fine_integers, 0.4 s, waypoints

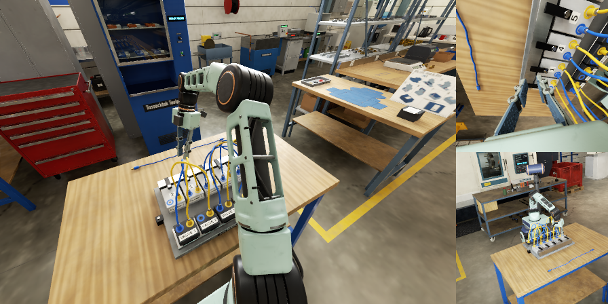R 581 -19 178, -16 29 -94, -89 -46 1, 25. Base. Head -29 40. Camera -6 93 658, 67 -38 -64, -49 -87 0
58110,-1921,17835,-25130,15303,4288,2466,0,0,0,-5143,6986

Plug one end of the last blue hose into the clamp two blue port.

65826,4665,14236,-20203,17654,6159,4378,6,-46,0,-5122,6980
